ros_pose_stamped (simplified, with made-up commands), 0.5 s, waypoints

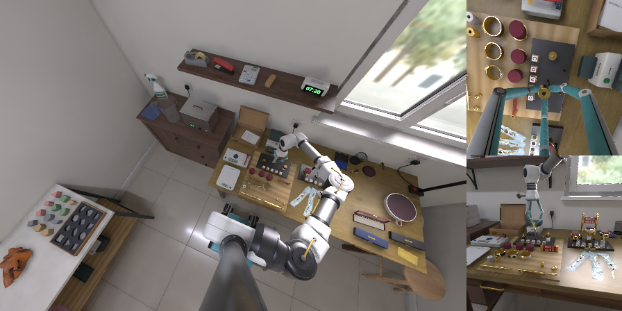R 599 -104 148, 0 -1 -100, 93 -37 0, 18, tips 0 -15 198, 13 9 199, -14 8 199. Base. Camera 35 16 1257, 39 17 -91, 38 -92 0
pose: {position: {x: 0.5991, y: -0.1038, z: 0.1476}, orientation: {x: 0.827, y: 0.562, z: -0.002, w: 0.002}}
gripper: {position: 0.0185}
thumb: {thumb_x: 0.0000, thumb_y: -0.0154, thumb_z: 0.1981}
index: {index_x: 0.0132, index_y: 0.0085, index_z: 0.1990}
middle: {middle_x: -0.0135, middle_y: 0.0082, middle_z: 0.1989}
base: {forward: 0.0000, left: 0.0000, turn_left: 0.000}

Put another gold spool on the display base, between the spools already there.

pose: {position: {x: 0.6139, y: -0.1086, z: 0.1405}, orientation: {x: 0.827, y: 0.562, z: 0.001, w: 0.005}}
gripper: {position: 0.0037}
thumb: {thumb_x: 0.0000, thumb_y: 0.0045, thumb_z: 0.1906}
index: {index_x: -0.0125, index_y: -0.0079, index_z: 0.1869}
middle: {middle_x: 0.0122, middle_y: -0.0085, middle_z: 0.1866}
